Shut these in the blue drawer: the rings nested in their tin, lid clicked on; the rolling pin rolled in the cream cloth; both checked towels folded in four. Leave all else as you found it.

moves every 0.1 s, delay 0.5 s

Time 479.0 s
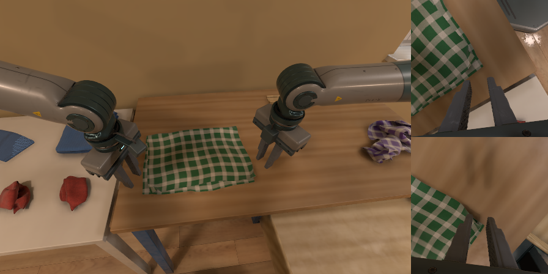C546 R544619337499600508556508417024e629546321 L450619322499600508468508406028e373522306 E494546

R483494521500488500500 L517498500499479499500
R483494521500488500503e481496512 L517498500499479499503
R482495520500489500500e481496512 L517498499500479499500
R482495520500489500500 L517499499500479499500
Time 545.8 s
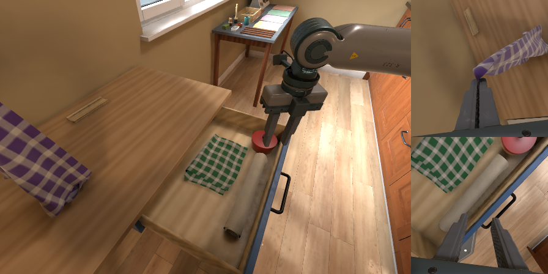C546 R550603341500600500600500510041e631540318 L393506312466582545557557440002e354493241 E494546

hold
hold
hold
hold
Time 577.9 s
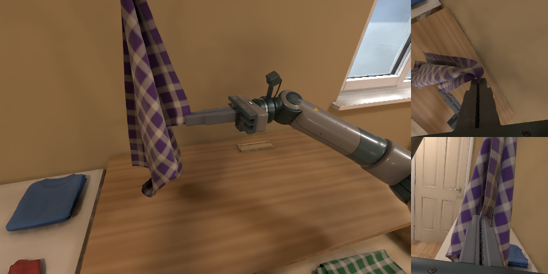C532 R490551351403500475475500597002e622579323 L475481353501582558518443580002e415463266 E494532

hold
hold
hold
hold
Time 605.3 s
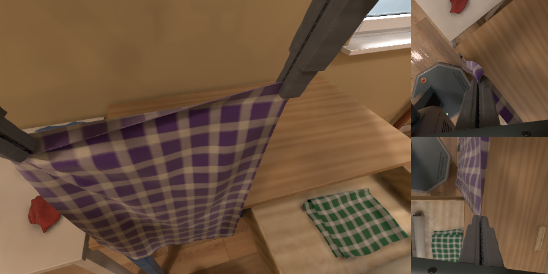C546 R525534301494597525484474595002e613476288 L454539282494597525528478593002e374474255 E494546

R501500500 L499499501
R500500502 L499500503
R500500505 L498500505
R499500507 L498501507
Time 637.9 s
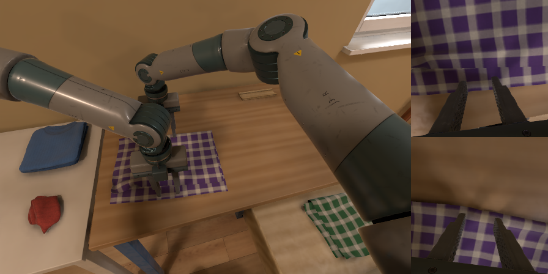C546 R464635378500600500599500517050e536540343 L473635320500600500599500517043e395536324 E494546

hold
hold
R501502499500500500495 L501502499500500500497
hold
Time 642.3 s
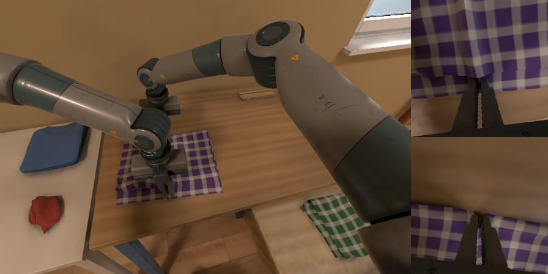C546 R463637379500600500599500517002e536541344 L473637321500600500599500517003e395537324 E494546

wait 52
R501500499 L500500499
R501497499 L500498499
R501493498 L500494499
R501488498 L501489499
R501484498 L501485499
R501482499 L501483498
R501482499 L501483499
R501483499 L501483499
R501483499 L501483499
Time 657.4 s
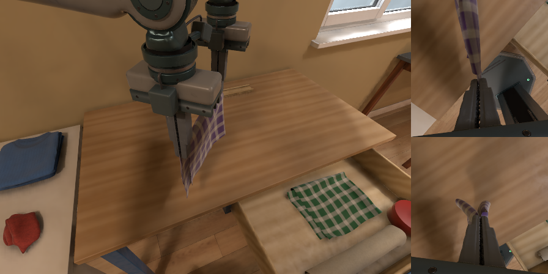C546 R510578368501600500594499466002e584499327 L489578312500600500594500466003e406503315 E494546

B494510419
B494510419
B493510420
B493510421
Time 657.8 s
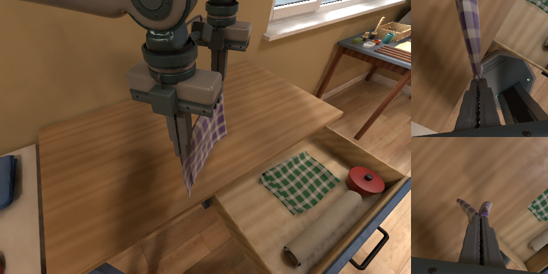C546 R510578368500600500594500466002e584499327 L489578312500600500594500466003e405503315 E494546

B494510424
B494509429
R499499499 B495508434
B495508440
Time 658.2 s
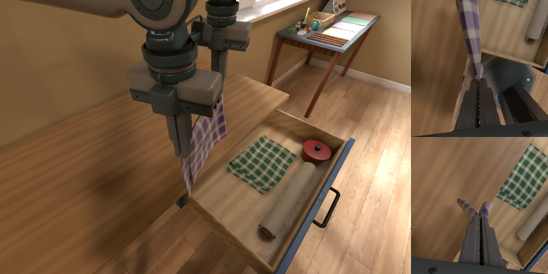C546 R510578368500600500594500466002e584499327 L489578312500600500594500466003e405503315 E494546

B496507448
B496505456
B497504464
B498503473
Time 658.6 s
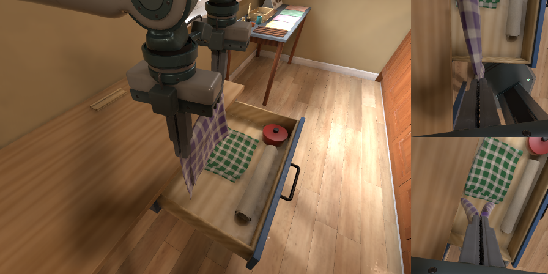C546 R510578368500600500594500466002e584499328 L489578312500600500594500466003e405503316 E494546

B499502483
R499499499500500500500 B499501493
R499499499
hold
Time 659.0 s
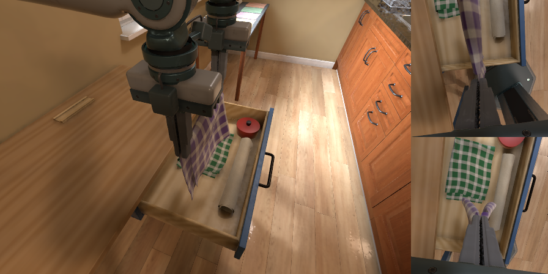C546 R510578368500600500594500466002e584499328 L489578312500600500594500466003e405503316 E494546

hold
hold
hold
hold
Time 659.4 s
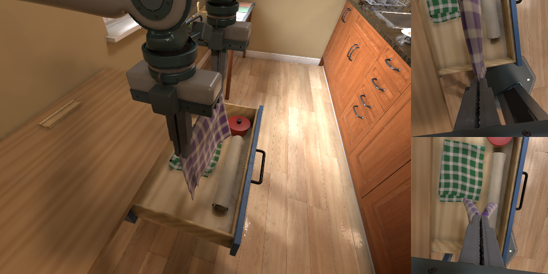C546 R510578368500600500594500466002e584499328 L489578312500600500594500466003e405503316 E494546

hold
hold
hold
hold
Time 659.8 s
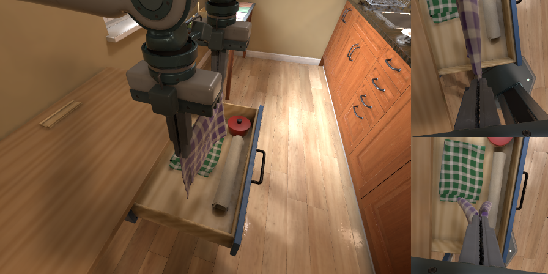C546 R510578368500600500594500466002e584499328 L489578312500600500594500466003e405503316 E494546

hold
hold
hold
hold
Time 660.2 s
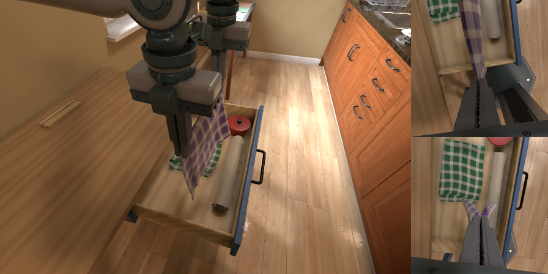C546 R510578368500600500594500466002e584499328 L489578312500600500594500466003e405503316 E494546

hold
hold
hold
hold
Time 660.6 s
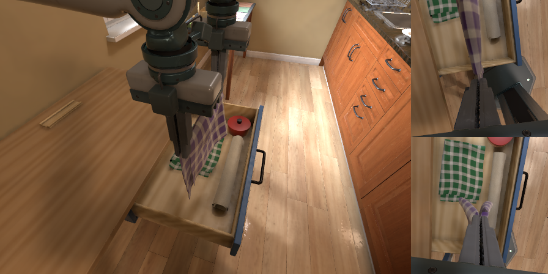C546 R510578368500600500594500466002e584499328 L489578312500600500594500466003e405503316 E494546

hold
hold
hold
hold
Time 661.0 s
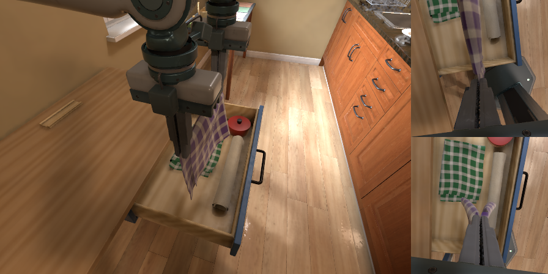C546 R510578368500600500594500466002e584499328 L489578312500600500594500466003e405503316 E494546

hold
hold
hold
hold
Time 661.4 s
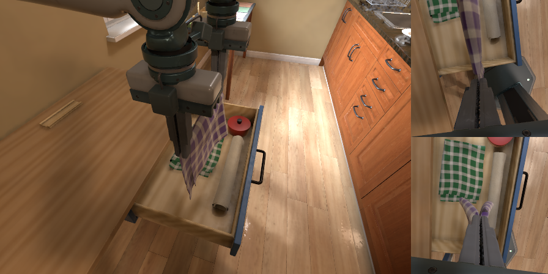C546 R510578368500600500594500466002e584499328 L489578312500600500594500466003e405503316 E494546

hold
hold
hold
R500500499 L500501499
R500502499 L500502499
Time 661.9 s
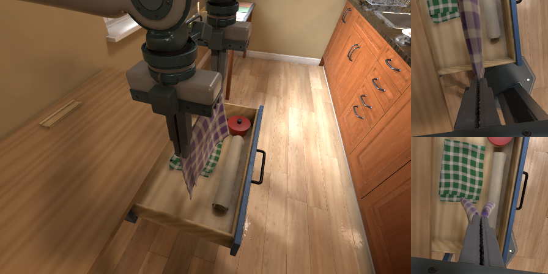C546 R510578368500600500594500466002e584499328 L489578312500600500594500466003e405503316 E494546

R501506498500500499500 L501505498
R502509498499500498500 L502508498
R503513498499499497500 L502513498500500499500
R503516498499499496500 L503516498
R504518498499499496500 L503519498500499498500
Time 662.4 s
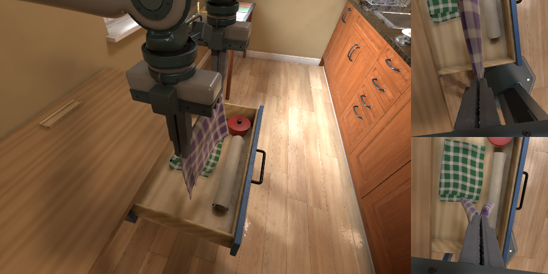C546 R510578368500600500594500466002e584499328 L489579312500600500594500466003e405503316 E494546

R504519498499500495500 L503519498
R505520498499500495500 L503520498
R504520498499500495500 L504520498499499499500
R504521498499499496500 L504520498
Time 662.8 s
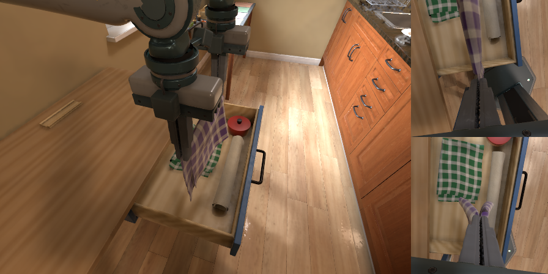C546 R510581368502600499594498467002e583501329 L490582312500600500594500466003e406505317 E494546

R504521498498499496500 L504520498
R504520498498499496500 L504520498500500498500
R504520497499500495500 L503521498
R504520497499500495500 L503520498
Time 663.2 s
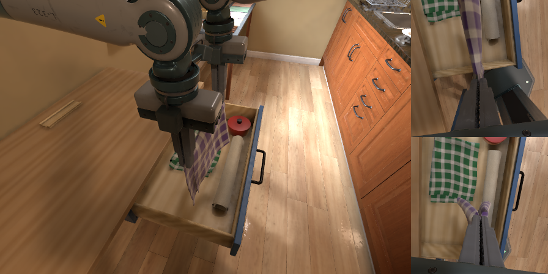C546 R512588368508600498594492467002e580503331 L491588312502600499594498467003e407509319 E494546

R504520497499499495500 L504520497500499499500
R505520498499499496500 L504520498500499499500
R505520498499499496500 L504520498
R505520498499500496500 L504520498500500498500e502512505
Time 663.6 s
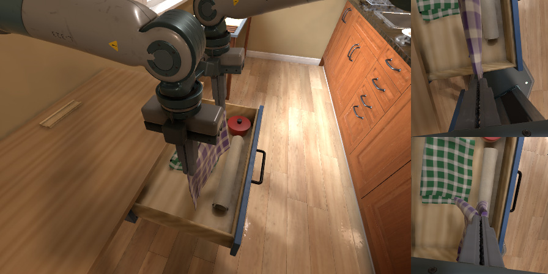C546 R513595367512599496594487468002e578506333 L492595312503600499595497468003e408513322 E494546

R504520498499500495500 L504520497e502514506
R504520498499499495500 L504519497500499498500e502513505
R504519497499499495500 L504519497
R503517498499499496500 L503517498
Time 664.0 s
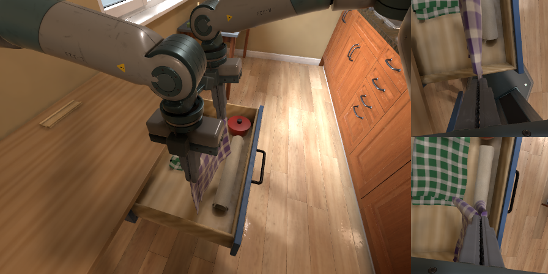C546 R514602367517598494593482469002e575509335 L493602311504600499595496468003e409518324 E494546

R503513498499500497500 L503514498
R502510498499500498500 L502509498
R502506498 L502506498500500499500
hold
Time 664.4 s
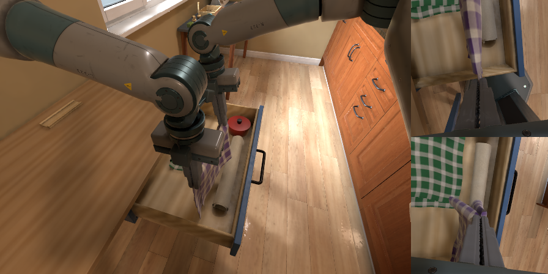C546 R516608366522597493592477469002e573512337 L495608311505600498595494469003e410520325 E494546

hold
R500500499
hold
hold
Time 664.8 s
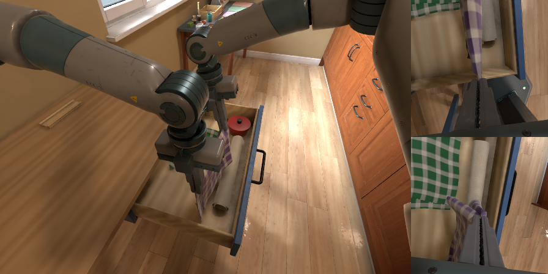C546 R517613366526596492592473471002e570515338 L496613311506600498595494469003e412524327 E494546

hold
hold
hold
R500500499 L500500499500500501500
R501501500501500501500 L501502500
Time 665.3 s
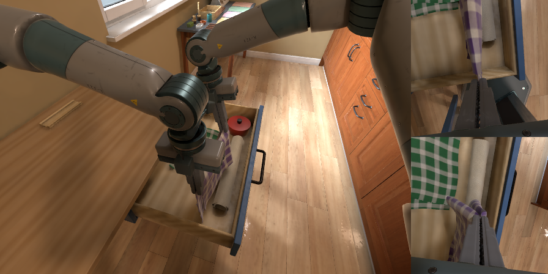C546 R517614366526596491592473471002e570515338 L496614311507600498595493469003e411524327 E494546

R503504501501500503500 L502504501500500502500
R505506502502500505500e511503500 L503507502501500503500
R506509502502500506500 L503509503501500504500
R506510502502500507500 L504510503502500505500
R505511503502500507500 L504510503502500505500
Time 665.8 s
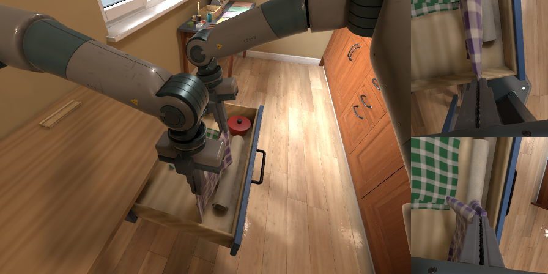C546 R517614366526596492592473471002e570515338 L496614311506600498595493469003e411524327 E494546

R505512503502500507500 L503511503502500505500
R505512502503500507500 L502512503502500505500
R504513501503500508500 L502512502502500505500
R503513500503500508500 L501512501502500505500
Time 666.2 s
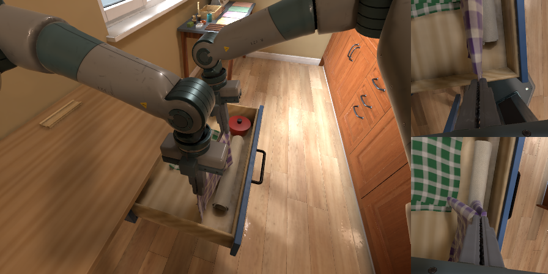C546 R518617367520598494593479470002e575516338 L497617312502600499595497470003e416525329 E494546

R502513500502500508500 L501512500502500505500
R502513500502500507500 L500512500502500505500
R501513500502500507500 L499512500502500504500
R500513499503500507500 L499511500501500504500
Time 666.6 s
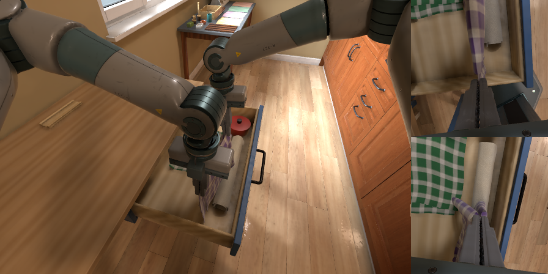C546 R520620368513599496594486470002e580518338 L498620313497600501595503470003e421526330 E494546

R500512499503500506500 L499511500501500504500
R500509498502500505500 L499508499
R500506499 L499505499501500502500
R500503499501500502500
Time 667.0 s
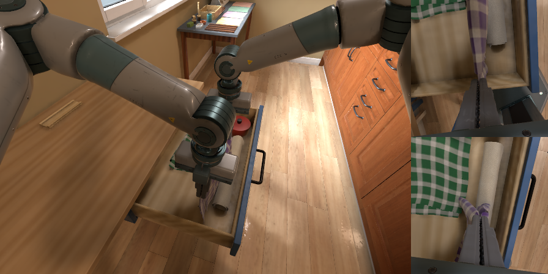C546 R521626368504600498595496469002e588522337 L498625313491600503595509470003e428527331 E494546

L499501499
hold
hold
hold
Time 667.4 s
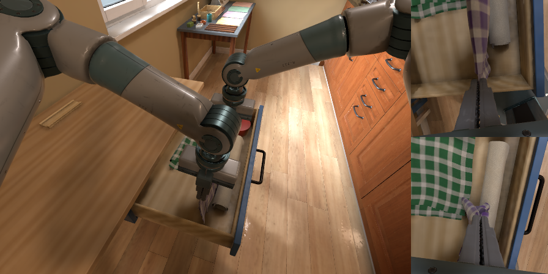C546 R521629368498600501595502469002e592524337 L498628314487599504594513470003e431529332 E494546

hold
hold
hold
hold
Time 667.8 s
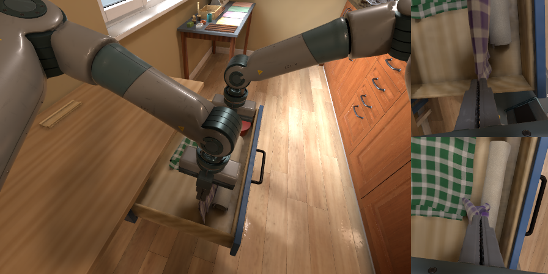C546 R521630368497600501595503470002e593525337 L498628314487599504594514470003e431529332 E494546

hold
hold
R499499499 L498499499500500501500
R497499499500500501500 L497500499
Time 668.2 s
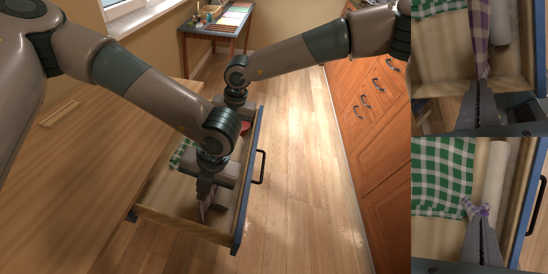C546 R521630368497600501595503469002e593525337 L498629314487599504594514470003e431529332 E494546

R495500500500500502500 L496501500
R493501501501500503500 L494502500501500502500
R491502502501500503500 L492503501
R489503502502500504500 L490503501501500503500
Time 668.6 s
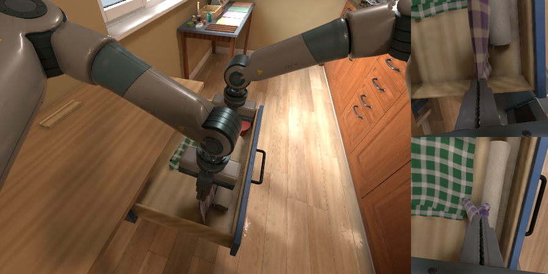C546 R521630368497600501595503469002e593525337 L498629314487599504594514470003e431529332 E494546

R487503503502500505500 L489504502501500503500
R486503503502500505500 L488505502501500503500
R485502504502500506500 L488505503501500503500
R485501504502500506500 L488506503501500504500
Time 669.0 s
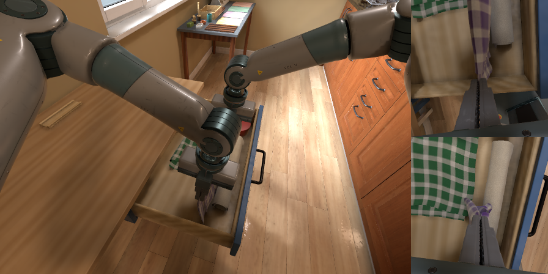C546 R519630369494600502595506470002e593526337 L496629314485599505594516470003e432529332 E494546

R485501504502500506500 L488506503502500504500e502499500
R485502503502500505500 L488506502502500504500
R485502503502500505500 L488506502
R485502503502500505500 L488506502501500503500
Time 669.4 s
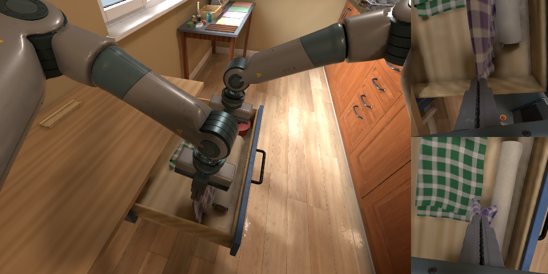C546 R516632370490599503595511470002e593527337 L493631315482598505594519470003e431530332 E494546

R485502503502500506500e496507503 L488506503501500503500
R485502503502500506500 L489506503501500504500
R486503503502500506500 L489507502501500504500
R486503503502500506500 L489507502501500504500
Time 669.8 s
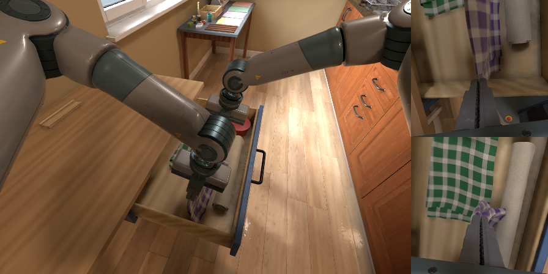C546 R510633372483598505594518470002e593530338 L489633316478597507593523471003e431530332 E494546

R486503503502500505500 L489507502501500503500
R485503504502500505500 L489507502501500503500
R485503504502500505500 L489507502502500503500
R486504503502500505500 L490507502502500503500
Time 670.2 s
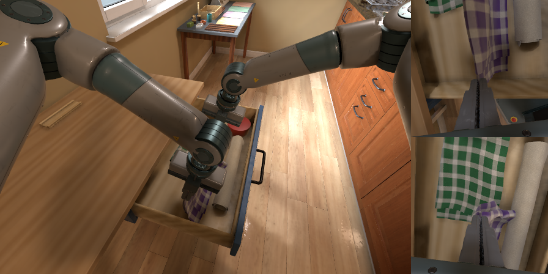C546 R506634373477597507592524470002e593532339 L486636318474596508592527471003e431531332 E494546

R489503502502500505500 L491506502501500503500
R490502502501500504500 L492505501501500503500
R493501502501500503500 L494503501
R495501501 L496502500
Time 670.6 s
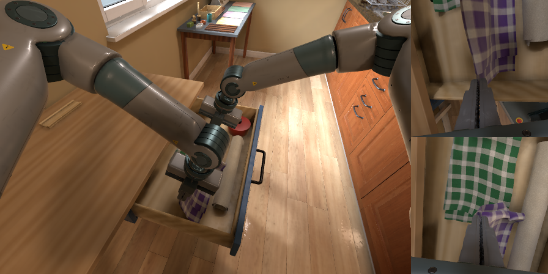C546 R501635375471595509591530471002e592534339 L482638319471595509591531471003e431532333 E494546

hold
hold
L499499499
hold
